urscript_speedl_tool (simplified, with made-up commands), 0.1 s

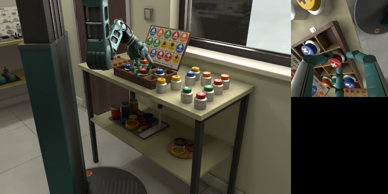R -26 439 1261, 16 97 20, -97 11 22, 40, tips 0 -27 152, 26 15 152, -24 14 154. Base. Camera 498, -1 42 91, 100 1 0

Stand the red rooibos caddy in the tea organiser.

speedl(in_tool([0.001, 0.001, 0.007, 0.00, 0.00, 0.00]), a=5)
rq_move(211)
set_thumb([0.000, -0.058, 0.027])
set_index([0.000, 0.000, 0.000])
set_middle([-0.062, 0.031, 0.021])
set_base([0.000, 0.000, 0.00])
